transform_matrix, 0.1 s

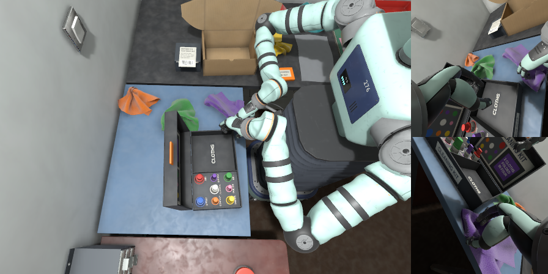R 363 -41 30, 0 0 -100, 94 34 0, 40, tips 13 13 104, 18 65 105, 4 66 105. L 431 70 172, 0 0 -100, -82 58 0, 30, tips 13 -18 104, 17 -60 105, 4 -60 106. Base. Camera 539 379 870, -2 -39 -92, -100 1 2
right matrix: -0.339 0.941 0.000 0.363 0.941 0.339 0.004 -0.041 0.004 0.001 -1.000 0.030; gripper: 0.040; thumb: 0.013 0.013 0.104; index: 0.018 0.065 0.105; middle: 0.004 0.066 0.105
left matrix: -0.576 -0.818 0.001 0.431 -0.818 0.576 0.001 0.070 -0.002 0.000 -1.000 0.172; gripper: 0.030; thumb: 0.013 -0.018 0.104; index: 0.017 -0.060 0.105; middle: 0.004 -0.060 0.106
base: 0.000 0.000 0.000

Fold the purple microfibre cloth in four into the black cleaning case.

right gripper: 0.041; thumb: 0.013 0.012 0.104; index: 0.018 0.065 0.106; middle: 0.003 0.066 0.106
left gripper: 0.029; middle: 0.004 -0.060 0.105
